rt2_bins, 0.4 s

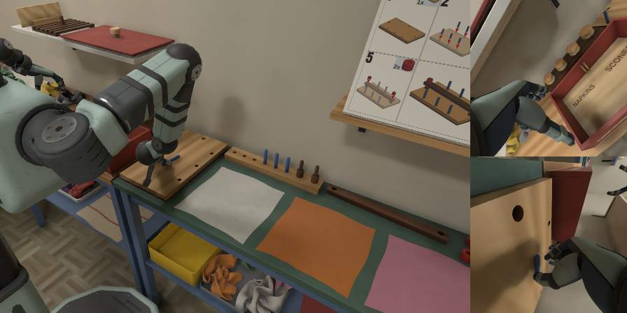R 444 -27 49, 70 -10 -71, 15 99 0, 18, tips 13 18 104, 13 60 105, 5 36 62, -8 34 56. L 361 423 208, 0 0 -100, -100 0 0, 81, tips 13 10 103, 18 -89 104, 3 -89 105, -11 -90 102. Base. Camera -165 -699 694, 69 44 -58, 55 -84 2

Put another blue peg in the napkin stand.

0 127 130 124 128 128 128 198 128 128 128 128 128 128 128 128 128 128 128 128 128 128 128 128 128 128 0 128 128 128 128 128 128 128 128 128 128 128 128 128 128 128
